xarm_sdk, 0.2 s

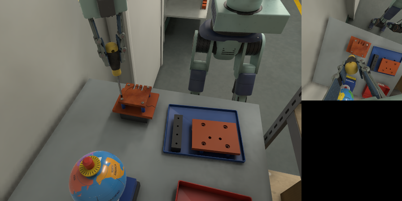R 479 -415 273, 0 0 -100, -49 87 -1, 31. Base. Camera 902 -241 589, -65 -12 -75, -14 99 -3
arm.set_servo_cartesian([479.2, -415.0, 272.6, -179.7, 0.1, -150.3])
arm.set_gripper_position(188)
base.move(0.0, 0.0, 0.0)

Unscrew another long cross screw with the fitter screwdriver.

arm.set_servo_cartesian([478.7, -415.8, 272.6, -179.3, 0.4, -177.8])
arm.set_gripper_position(135)
base.move(-0.1, 0.0, 0.0)
